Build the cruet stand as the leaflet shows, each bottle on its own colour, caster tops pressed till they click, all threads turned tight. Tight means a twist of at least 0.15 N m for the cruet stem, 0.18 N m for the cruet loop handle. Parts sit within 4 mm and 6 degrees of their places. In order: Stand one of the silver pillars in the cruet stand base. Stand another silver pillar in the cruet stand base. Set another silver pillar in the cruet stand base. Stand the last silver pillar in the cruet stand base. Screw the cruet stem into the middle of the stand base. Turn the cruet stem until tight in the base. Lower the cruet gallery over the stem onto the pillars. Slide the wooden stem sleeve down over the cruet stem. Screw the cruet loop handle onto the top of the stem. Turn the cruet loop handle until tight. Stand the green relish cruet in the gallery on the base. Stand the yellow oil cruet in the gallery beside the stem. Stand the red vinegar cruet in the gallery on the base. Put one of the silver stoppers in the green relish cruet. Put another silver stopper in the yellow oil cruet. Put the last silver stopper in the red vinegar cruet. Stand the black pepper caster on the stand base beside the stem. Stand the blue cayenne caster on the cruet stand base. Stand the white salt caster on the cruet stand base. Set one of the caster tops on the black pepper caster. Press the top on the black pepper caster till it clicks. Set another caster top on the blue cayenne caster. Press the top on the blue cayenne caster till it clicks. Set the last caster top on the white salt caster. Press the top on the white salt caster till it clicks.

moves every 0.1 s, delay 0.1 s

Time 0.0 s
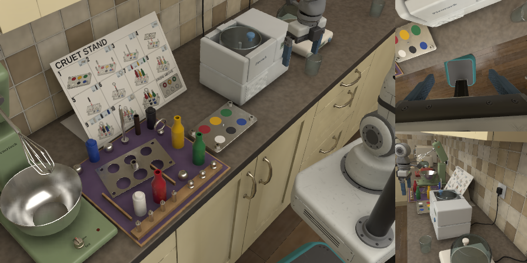C544 R580693529499600500583501556110e618588457

hold
B496500502
B486500507
B474500514
B464499522
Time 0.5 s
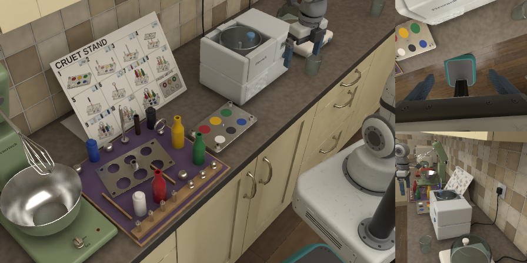C544 R581693527499600500583501556110e619588455

B459499528
B460500529
R499500500 B467500527
B479499523
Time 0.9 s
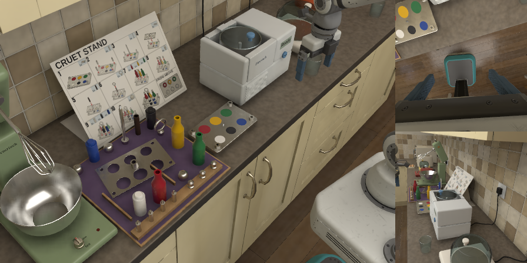C544 R587692510499600500580501560110e627588442

B491499517
R499501502 B498498515
B500498521
B500498532
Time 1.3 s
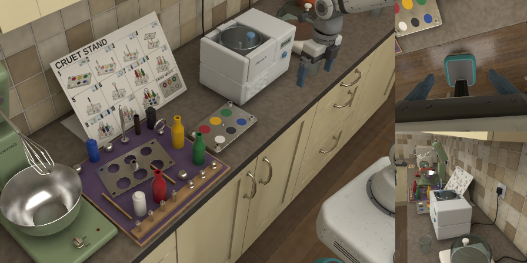C544 R586693505499600500578501563110e630588436

R500500499 B500498544
B500498556
R499500500 B501498568
B501499580
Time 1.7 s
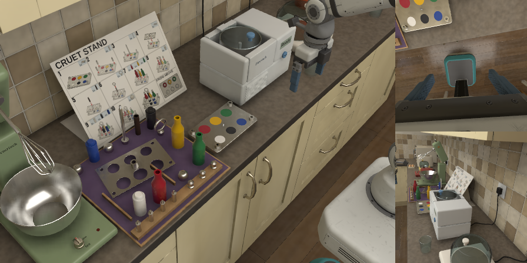C544 R578693500499600500572501569110e628588435

R499500499 B501499591
B500499600
B501500608
B502501614
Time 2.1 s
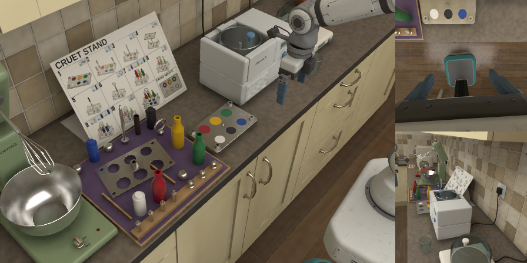C544 R565692486499600500558501581110e626588432

R499500499500499500500 B501501617
R500500500 B501501620
B502504618
B503506616
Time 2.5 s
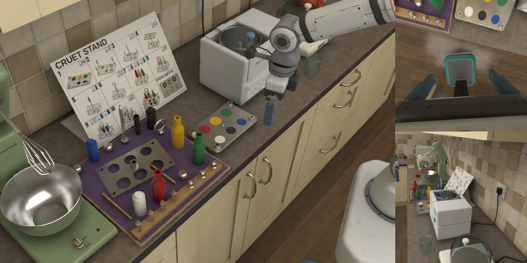C544 R551692466499600499537501593110e623588428

B499502611
B499503607
B501509593
B500507584
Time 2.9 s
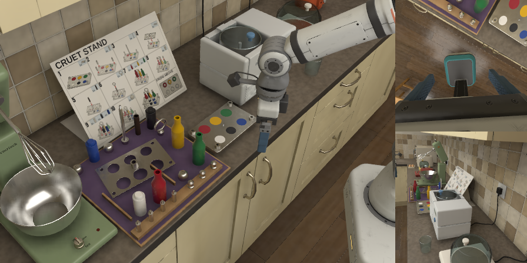C544 R541692442499600499512501599110e620588423

B497505574
B500508564
R498501498 B501510553
R497502497 B500508543
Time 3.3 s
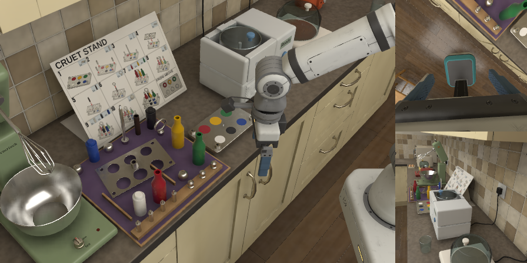C544 R538692424499600499497501600110e619588418

R503499505500501500500 B500508532
hold
hold
R499500501
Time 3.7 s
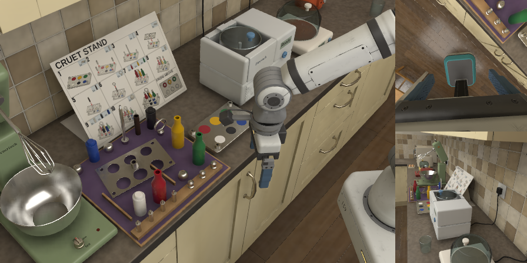C544 R537693418500600500491500600110e619588417

hold
hold
hold
R500500501
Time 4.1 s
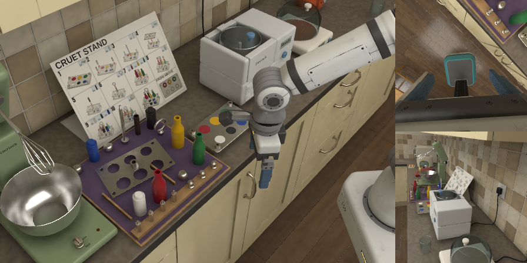C544 R537692418500600500491500600110e619588417

hold
hold
hold
hold
B503500499
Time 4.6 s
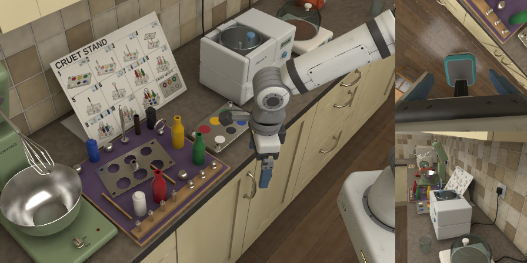C544 R537692419500600500491500600110e619588417

B511500495
B521500489
B531499480
B539498470
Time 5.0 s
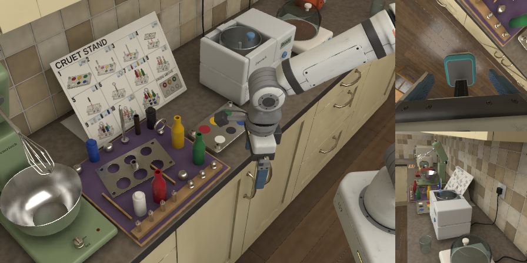C544 R533692418499600500491500600110e615588416

B543497462
R500500501 B543496459
B539496460
B531495465
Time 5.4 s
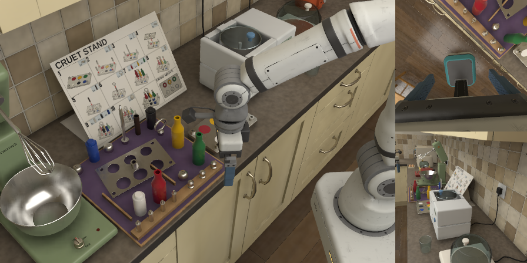C544 R516692421500600500495500600110e598588416

B521495475
B510494485
R502499499
hold
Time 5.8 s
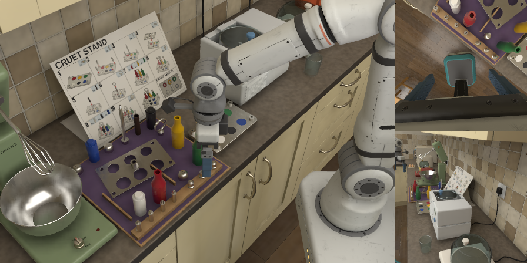C544 R507693426500600500501500600110e588588416

hold
hold
hold
hold
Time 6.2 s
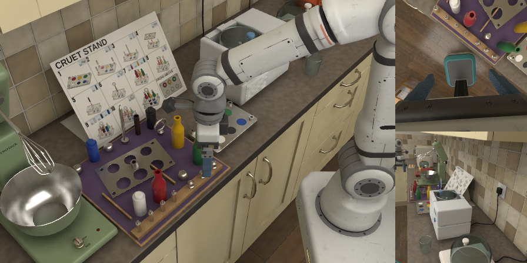C544 R507692426500600500501500600110e588588416

R490506503500503501460 B500500500
R477513507500507503460
R465524511501514505460
R462532513501519507460
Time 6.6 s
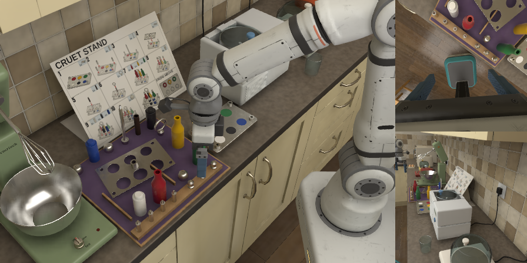C544 R502695427498600500506500600103e583589417

R466540511502522509460
R473546509503523510460
R482552506503522509460
R488553503503519508461
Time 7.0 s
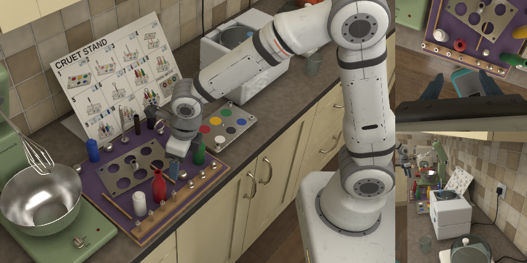C544 R489711432488599505535500594067e567593419

R494545501502513505500
R498533500501506503500
R500517500
hold
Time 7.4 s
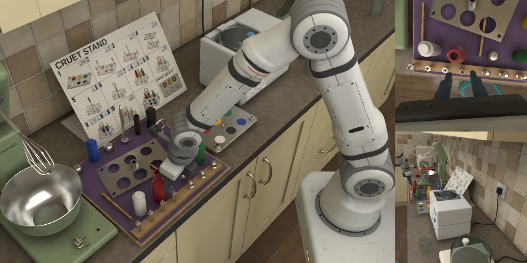C544 R485730433482598510553501585031e553599420

hold
hold
R500509501500501500500
R501518501500501499500
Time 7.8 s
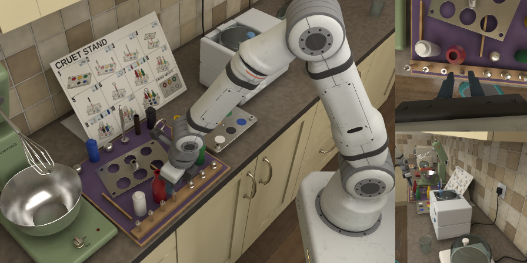C544 R485731433481598511553501585028e552599420

R501524501
R500524500
R500520500
R500515500
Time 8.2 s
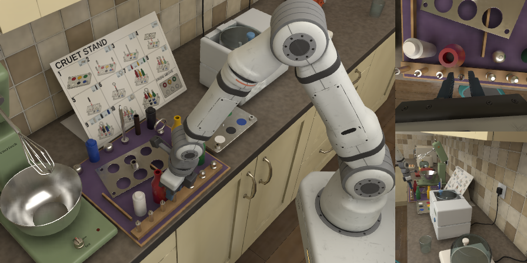C544 R485740433482598511553500585028e545604421

R501508500
hold
hold
hold
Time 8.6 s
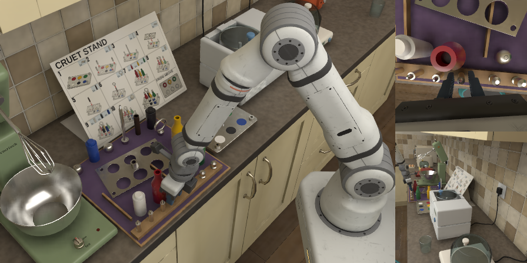C544 R485744433482598511553500585028e542606421

R500500500500500500481
hold
hold
hold
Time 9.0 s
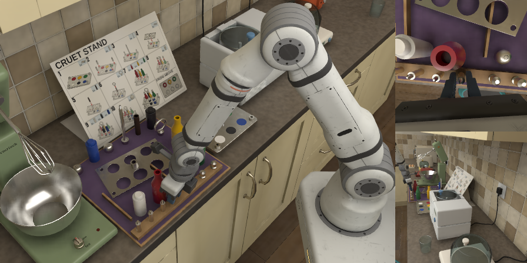C544 R485744433482598511553500585015e542606421

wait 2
R500498500500500500495
R500489500500500500504
R500478501500501500500
R502464505500504500500
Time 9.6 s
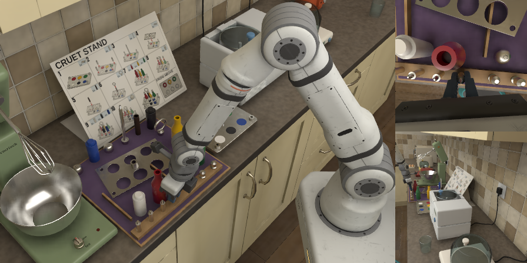C544 R485743433482598511553500585013e543605421

R505456511500508500500
R509454520500512500500
R512458528500515500500
R516465537500518500500
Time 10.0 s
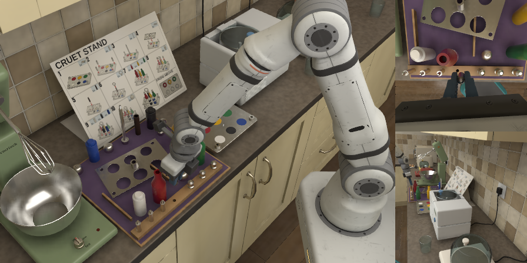C544 R487726438483598512562501578013e557597421

R520473545501520500500
R523481552501523500500
R525487557501526499500
R525494558501528499500
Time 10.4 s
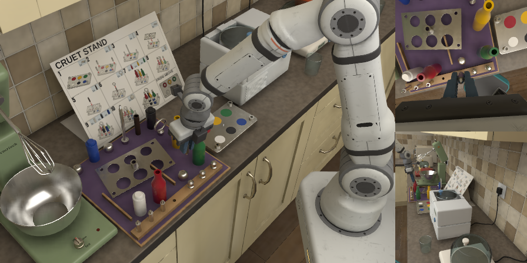C544 R495714456487598516582501558013e568593425

R525499557501528500500
R525501556501528500500
R525501556500528500500
R525502555500528500500
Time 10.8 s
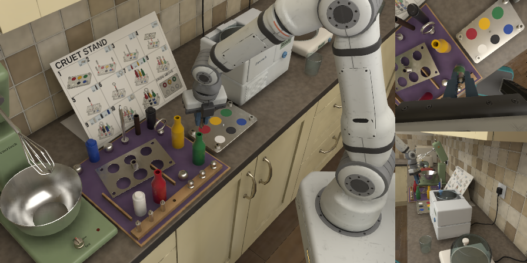C544 R505712479495598520598501521013e569594432

R524503556501528499500
R525503557501528499500
R525504558501527500500
R525508558501526500500
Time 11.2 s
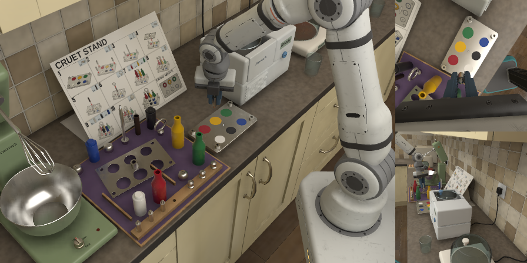C544 R516713503504598520598500481013e568597443

R525513556501524499500
R522521550501521499500
R519529543501519500500
R514537533501516500500
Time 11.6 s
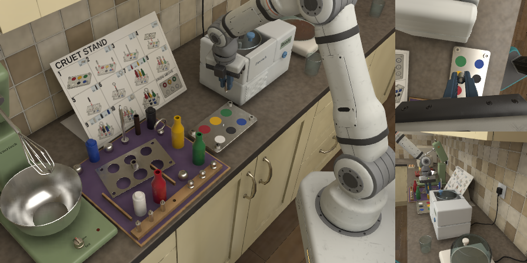C544 R526718526511598518586500448013e565604457

R510542524501513500500
R505538514500508500500
R502529506
R501515501
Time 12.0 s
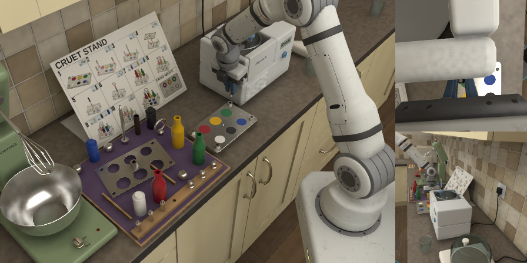C544 R530734537514598515574500433013e561614470

R500505499501500500500
hold
R500500500
R500501501
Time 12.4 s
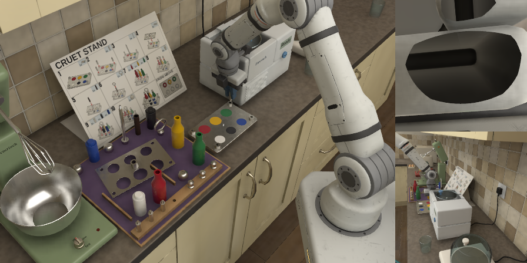C544 R530738537514598516574501433013e560616472

R500506502499500500500
R500511502
R500513501
R500510500
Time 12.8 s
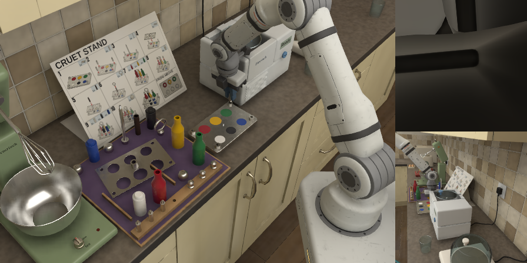C544 R530740537514598515574500432013e559617473

R500505500
hold
hold
R500501500500500500515
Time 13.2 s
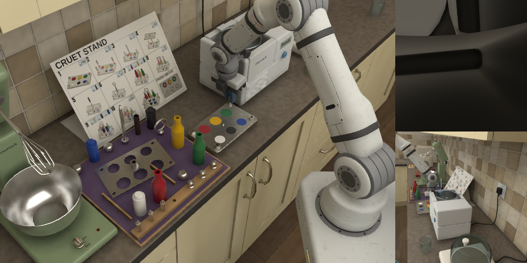C544 R530743538514598515574500433013e558619474

hold
hold
hold
hold
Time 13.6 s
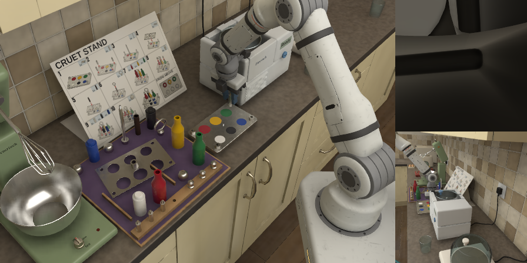C544 R530743538514598515574500433028e558619475

hold
R500492500
R500480500
R498467495
R494458487500499500500
